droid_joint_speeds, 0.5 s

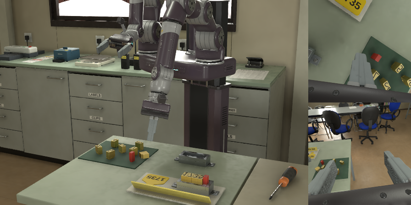R joints -19 -17 45 143 1 -65 172, 390 -78 325, 91 30 -29, 35 -93 12, 94. L joints 17 46 17 93 -122 0 -31, 540 334 86, 38 11 -92, 65 -74 18, 0. Torso joints 739. Base. Camera 1439 1326 578, -66 -71 -26, -73 68 -1

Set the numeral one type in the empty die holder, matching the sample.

[0.00, 0.00, 0.00, 0.00, 0.00, 0.00, 0.00, 0.00, -0.21, 0.15, -0.23, 0.18, 0.47, 0.38, 0.00, 0.60, 0.000, 0.000, 0.000, 0.000]
